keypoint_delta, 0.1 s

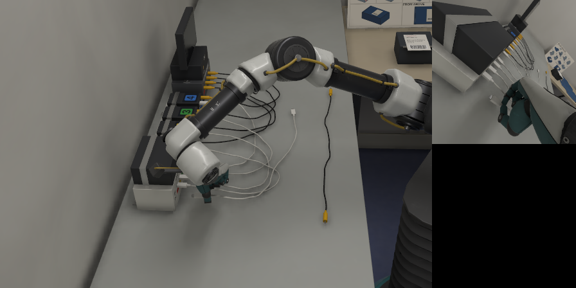R -91 923 970, 5 100 0, 8 0 100, 0, tips 17 38 107, 19 52 108, 6 45 63, -11 43 56, -22 42 51. Base. Camera 1815, -5 62 79, 100 8 0

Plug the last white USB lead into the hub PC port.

R492502503500501500502501500t502516490i503485489m500500501r500500500l500500500
